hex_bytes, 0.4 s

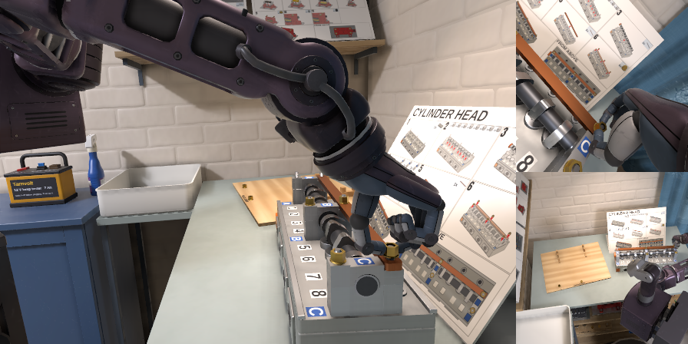R 129 163 319, 0 100 0, 99 0 17, 4, tips 15 27 90, 15 50 92, 6 37 59, -8 34 53, -18 33 48. Base. Camera 294, -1 21 98, 100 5 0

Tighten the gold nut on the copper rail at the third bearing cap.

800800800800800800E8F77A8077FF8717F6800800800800800800800800800800800800800
